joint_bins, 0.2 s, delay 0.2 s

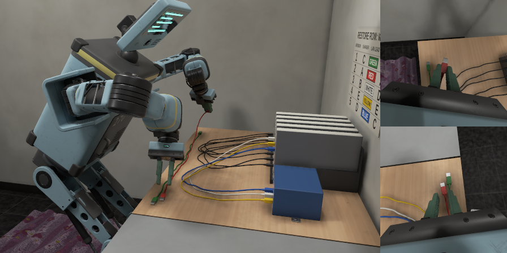R joints 139 42 -122 136 -100 102 -6, 369 -291 48, 8 -57 -82, -99 -15 1, 23. L joints 148 60 -114 141 -101 111 -32, 382 352 136, 18 56 -81, 95 -32 -1, 13. Torso joints 331. Base. Camera 684 -1249 509, -23 94 -27, 97 24 1

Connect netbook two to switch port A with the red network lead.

125 131 124 126 120 126 125 53 128 128 128 128 128 128 128 0 128 128 128 128
